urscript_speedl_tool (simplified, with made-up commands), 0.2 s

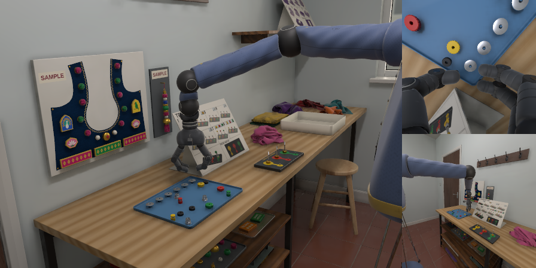R -55 519 1358, 1 100 0, -100 1 7, 29, tips 0 -27 159, 15 25 160, -15 25 160. Camera 581, -1 26 96, 100 4 0

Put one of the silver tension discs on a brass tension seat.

speedl(in_tool([0.008, 0.011, 0.045, -0.01, 0.01, 0.04]), a=5)
rq_move(206)
set_thumb([0.000, 0.000, 0.000])
set_index([0.000, 0.000, 0.000])
set_middle([0.000, 0.000, 0.000])
